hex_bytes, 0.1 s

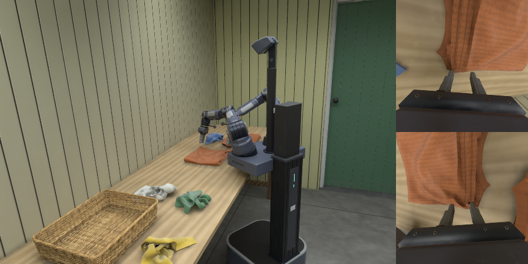R 205 730 2169, -29 91 -28, 31 37 88, 36. L -8 734 2259, -25 95 -20, -34 -28 -90, 39. Base. Camera 1612, -1 28 96, 100 5 0

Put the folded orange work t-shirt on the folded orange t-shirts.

80879A7DD7937E980FA1E7F68567D584F806804A5E800800800
